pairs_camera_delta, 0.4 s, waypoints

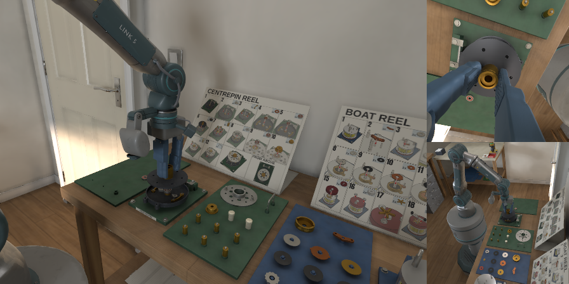R -133 81 667, -8 93 37, -55 27 -79, 29. Base. Camera 431, 7 -93 -37

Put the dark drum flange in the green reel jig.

position x=-2 y=+22 z=+8 rotation rx=+0.1 ry=+0.1 rz=-0.1 grip=-6 | base forward=+0 left=+0 turn_left=+0.0
